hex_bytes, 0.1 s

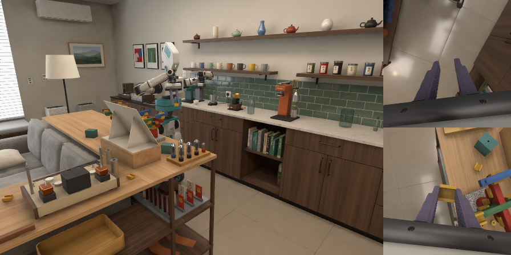R -128 369 1930, 17 91 -38, -91 0 -41, 33. L 99 422 2463, 0 100 0, 24 0 97, 32. Base. Camera 661, 0 28 96, 100 0 0

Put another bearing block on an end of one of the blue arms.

80E8FC81486A7FE70CD5F800800800800800800C09800800800
